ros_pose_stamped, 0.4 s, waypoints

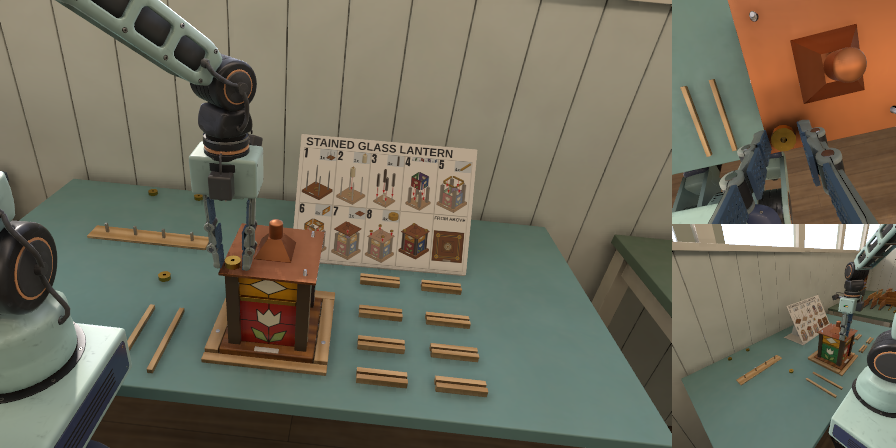R 241 -223 211, 1 -1 -100, 3 -100 1, 33. Base. Camera -375 -400 657, 86 2 -51, 7 -99 8
pose: {position: {x: 0.2410, y: -0.2232, z: 0.2105}, orientation: {x: 1.000, y: 0.017, z: 0.005, w: 0.004}}
gripper: {position: 0.0334}
base: {forward: 0.0000, left: 0.0000, turn_left: 0.000}

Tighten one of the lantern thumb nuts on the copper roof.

pose: {position: {x: 0.2410, y: -0.2239, z: 0.2110}, orientation: {x: 0.905, y: 0.426, z: -0.002, w: 0.008}}
base: {forward: -0.0003, left: -0.0005, turn_left: 0.000}
